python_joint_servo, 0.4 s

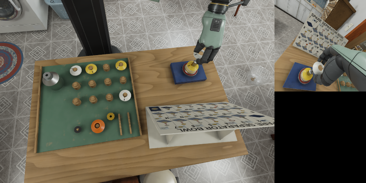R joints -62 42 72 -37 -103 66, 495 535 185, -1 -1 -100, 96 -29 0, 49, tips 20 22 148, 31 89 149, 8 91 149, -13 52 67. Torso joints 737. Base. Camera 821 172 707, -34 11 -94, 15 99 6
arm.servo_j([-1.082, 0.725, 1.262, -0.646, -1.793, 1.159])
arm.gripper.move(0.049)
arm.move_thumb(0.020, 0.022, 0.148)
arm.move_index(0.031, 0.089, 0.149)
arm.move_middle(0.008, 0.091, 0.149)
arm.move_ring(-0.013, 0.052, 0.067)
torso.move(0.737)
base.move(0.000, 0.000, 0.000)

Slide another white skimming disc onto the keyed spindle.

arm.servo_j([-1.087, 0.708, 1.145, -0.631, -1.685, 1.251])
arm.gripper.move(0.035)
arm.move_thumb(0.021, 0.036, 0.146)
arm.move_index(0.030, 0.082, 0.148)
arm.move_middle(0.008, 0.083, 0.147)
